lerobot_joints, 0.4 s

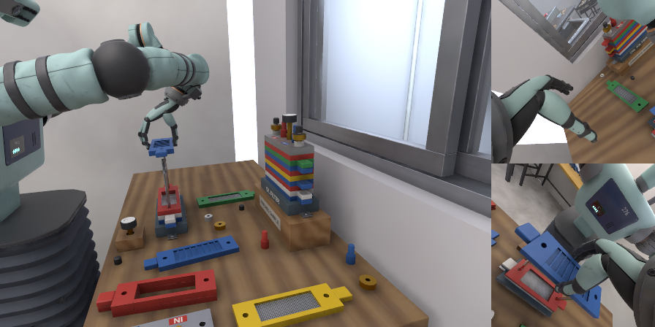R joints 106 32 -78 78 -90 128 25, 420 -14 1022, 1 0 -100, -100 0 -1, 52, tips 13 6 105, 20 71 105, 5 71 105. L joints 97 70 -53 117 114 -114 106, 496 169 1126, 0 0 -100, -100 0 0, 81, tips 13 10 103, 18 -89 104, 3 -90 105. Torso joints 214. Base. Camera 450 -800 1180, 23 93 -28, 97 -25 -5
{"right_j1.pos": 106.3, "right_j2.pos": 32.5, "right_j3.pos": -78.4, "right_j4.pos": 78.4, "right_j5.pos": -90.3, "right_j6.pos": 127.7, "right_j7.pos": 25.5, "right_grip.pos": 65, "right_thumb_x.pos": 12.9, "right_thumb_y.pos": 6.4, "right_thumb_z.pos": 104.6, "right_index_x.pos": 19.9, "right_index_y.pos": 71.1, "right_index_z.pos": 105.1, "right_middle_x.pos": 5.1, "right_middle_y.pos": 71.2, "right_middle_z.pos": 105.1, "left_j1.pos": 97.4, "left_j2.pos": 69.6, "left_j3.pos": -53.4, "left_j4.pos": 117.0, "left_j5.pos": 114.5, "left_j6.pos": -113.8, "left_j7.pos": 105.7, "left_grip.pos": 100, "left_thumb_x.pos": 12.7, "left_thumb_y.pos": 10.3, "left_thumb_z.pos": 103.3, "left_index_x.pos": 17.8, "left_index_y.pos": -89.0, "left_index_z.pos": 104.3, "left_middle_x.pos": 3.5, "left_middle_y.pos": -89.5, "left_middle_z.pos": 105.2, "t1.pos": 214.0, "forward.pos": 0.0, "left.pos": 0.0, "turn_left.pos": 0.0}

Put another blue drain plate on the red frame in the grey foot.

{"right_j1.pos": 105.9, "right_j2.pos": 32.5, "right_j3.pos": -78.3, "right_j4.pos": 78.4, "right_j5.pos": -90.1, "right_j6.pos": 127.5, "right_j7.pos": 25.4, "right_grip.pos": 46, "right_thumb_x.pos": 13.8, "right_thumb_y.pos": 24.1, "right_thumb_z.pos": 103.6, "right_index_x.pos": 19.8, "right_index_y.pos": 62.1, "right_index_z.pos": 105.1, "right_middle_x.pos": 5.3, "right_middle_y.pos": 63.2, "right_middle_z.pos": 104.1, "left_j1.pos": 97.4, "left_j2.pos": 69.6, "left_j3.pos": -53.4, "left_j4.pos": 117.0, "left_j5.pos": 114.5, "left_j6.pos": -113.8, "left_j7.pos": 105.7, "left_grip.pos": 100, "left_thumb_x.pos": 12.7, "left_thumb_y.pos": 10.3, "left_thumb_z.pos": 103.3, "left_index_x.pos": 17.8, "left_index_y.pos": -89.0, "left_index_z.pos": 104.3, "left_middle_x.pos": 3.5, "left_middle_y.pos": -89.5, "left_middle_z.pos": 105.2, "t1.pos": 214.0, "forward.pos": -0.2, "left.pos": 0.0, "turn_left.pos": 0.0}
